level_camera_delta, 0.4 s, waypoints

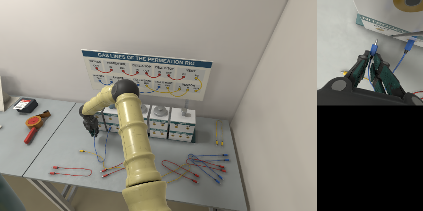R -431 1009 783, 0 100 4, 99 0 -13, 13. Camera 1945, 2 68 73, 100 -3 0

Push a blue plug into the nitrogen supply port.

R501508513500501500487
